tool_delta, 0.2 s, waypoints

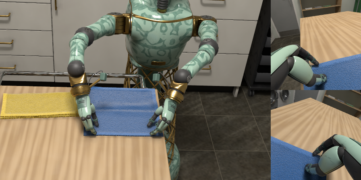R -61 993 1100, 41 91 -4, -11 0 -99, 14, tips 13 21 104, 13 59 105, 5 36 62. L 122 993 1111, -60 79 -12, -20 0 98, 15, tips 13 -20 104, 12 -59 105, 6 -36 62. Camera 1869, 4 60 80, 100 -7 0

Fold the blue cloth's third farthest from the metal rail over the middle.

R499499503500500500499t500500500i499501500m500500500 L497501503500500500499t500500500i500500500m500500499
